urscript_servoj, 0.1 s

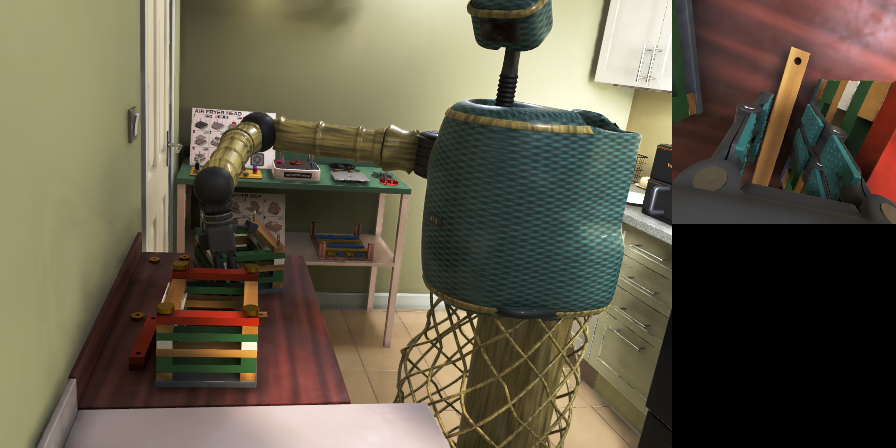R joints 91 38 83 105 100 82 -101, 684 -65 85, -15 9 -98, 22 97 6, 36. Torso joints 672. Base. Camera 990 1165 626, -40 -87 -29, -92 39 9
servoj([1.5967, 0.6635, 1.4454, 1.8408, 1.7425, 1.4337, -1.7712])
rq_move(174)
set_torso([0.672])
set_base([0.000, 0.000, 0.0000])

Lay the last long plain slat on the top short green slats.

servoj([1.5623, 0.6615, 1.4203, 1.8424, 1.7063, 1.3854, -1.7628])
set_base([0.000, 0.000, -0.0003])
